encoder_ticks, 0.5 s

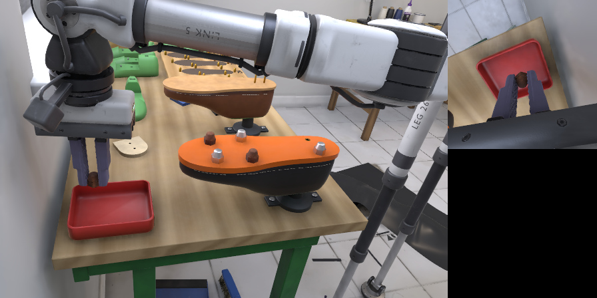R joints -2 99 95 40 80 94 -99, 903 -217 93, 1 0 -100, 88 -48 1, 15. Torso joints 590. Camera 998 188 395, -52 -67 -53, -82 56 10
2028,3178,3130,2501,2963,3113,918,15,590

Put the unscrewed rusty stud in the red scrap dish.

2016,3148,3141,2519,2974,3081,915,7,590
